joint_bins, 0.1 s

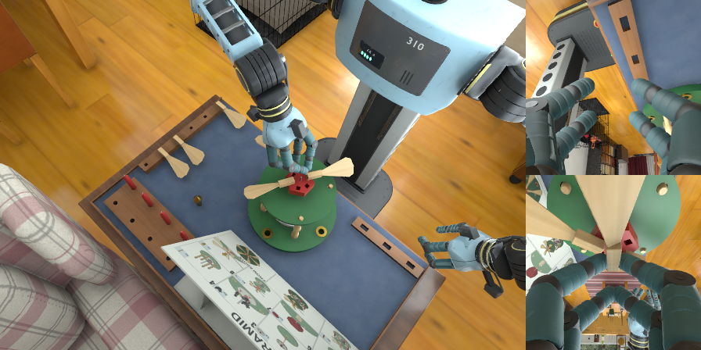R joints 104 38 -93 109 -67 63 67, 425 10 252, 0 51 -86, -100 -2 -1, 5, tips 19 -11 129, 19 11 130, -19 6 130, -19 -4 130. L joints 103 99 -106 123 -68 87 2, 314 324 147, -15 -41 -90, 93 -35 0, 33, tips 19 24 131, 19 -25 131, -19 -25 131, -19 24 131. Torso joints 682. Base. Camera 727 169 884, -34 -28 -90, -68 73 3

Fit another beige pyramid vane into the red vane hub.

128 128 128 128 127 128 128 0 128 123 131 128 133 134 128 133 134 128 123 134 128 128 128 128 128 128 128 77 128 128 128 128 128 128 128 128 128 128 128 128 128 128 128 128
